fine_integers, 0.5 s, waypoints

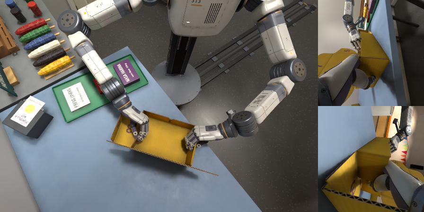R 603 -268 836, 80 -6 -60, 9 100 2, 0, tips 14 42 124, 21 57 126, 4 53 126, -13 52 121, -27 52 109. L 640 -38 834, 54 -34 -77, 36 92 -15, 7, tips 16 -37 122, 16 -59 124, 4 -60 125, -13 -60 121, -28 -61 109. Base. Camera 735 -216 1537, -36 5 -93, 1 100 5
60269,-26788,83614,1061,22094,-312,0,1413,4184,12406,2081,5673,12583,447,5296,12608,-1261,5181,12054,-2735,5172,10873,63970,-3841,83374,3963,24518,-3455,702,1578,-3744,12232,1622,-5917,12407,392,-5976,12457,-1277,-5992,12082,-2759,-6062,10902,0,0,0

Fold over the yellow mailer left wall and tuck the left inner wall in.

59989,-26857,84061,1523,23301,-530,384,1381,3817,12399,2110,6090,12578,431,5717,12613,-1260,5578,12052,-2776,5606,10883,64626,-4116,82747,4012,24387,-3742,57,1315,-4734,11953,2075,-4923,12177,456,-5479,12269,-1242,-5588,11994,-2664,-5959,10901,2,-3,-2
